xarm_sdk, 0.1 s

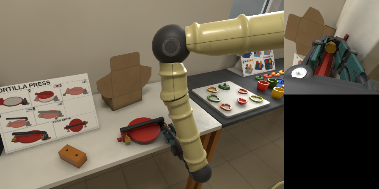R 542 -380 42, 44 -90 0, -9 -4 -100, 30. Base. Camera 637 212 621, 6 -85 -53, -100 -7 0
arm.set_servo_cartesian([541.7, -380.4, 41.7, -90.1, -5.4, -153.7])
arm.set_gripper_position(225)
base.move(0.0, 0.0, 0.0)

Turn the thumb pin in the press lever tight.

arm.set_servo_cartesian([541.1, -378.2, 41.7, -90.1, -33.1, -153.8])
arm.set_gripper_position(279)
base.move(0.1, 0.0, 0.0)
